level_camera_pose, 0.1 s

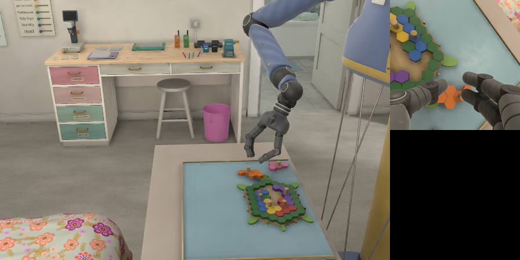R 220 716 1280, -46 86 -23, -77 -25 59, 22, tips 0 -23 176, 15 21 178, -15 21 178. Camera 833, 0 43 90, 100 1 0
R555679570454586477423475559022t500500500i500500500m500500500

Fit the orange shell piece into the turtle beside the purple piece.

R553679572450586491441474576022t500501500
